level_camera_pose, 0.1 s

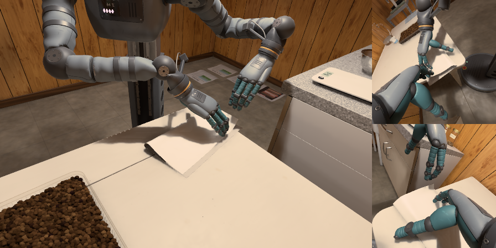R 84 420 571, 13 98 15, 95 -7 -31, 96, tips 70 -22 106, 20 90 126, 4 109 124, -13 107 122, -28 105 102. L 205 357 651, 1 99 15, 68 -12 73, 96, tips 15 12 123, 21 -105 125, 4 -106 125, -13 -107 122, -28 -105 102. Camera 1192, 3 60 80, 100 -6 0
R521605393513598515595493469096t500500500i500500500m500500500r500500500l500500500 L551589413501599515568488573096t500500500i500500500m500500500r500500500l500500500

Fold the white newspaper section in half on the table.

R522606397510598517597495477096t503499498i500499500m500498500 L551590413i500499500
